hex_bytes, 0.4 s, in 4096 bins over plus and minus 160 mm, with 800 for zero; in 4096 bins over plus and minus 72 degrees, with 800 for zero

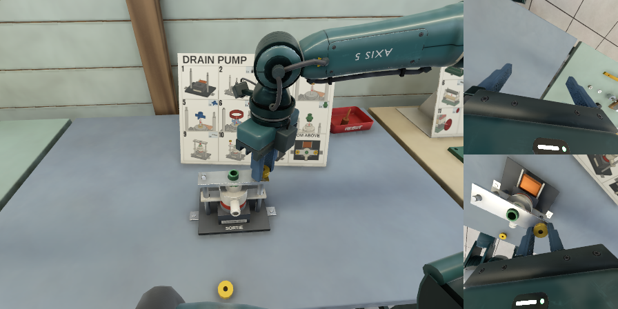R 61 317 311, 0 100 0, 69 0 72, 26. L -436 250 181, 0 100 0, -96 0 -27, 110. Base. Head -16 42. Camera 1265, 0 67 75, 100 0 0

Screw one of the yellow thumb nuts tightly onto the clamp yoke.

800800800802800D58FFF800800800800800800000800800800800800
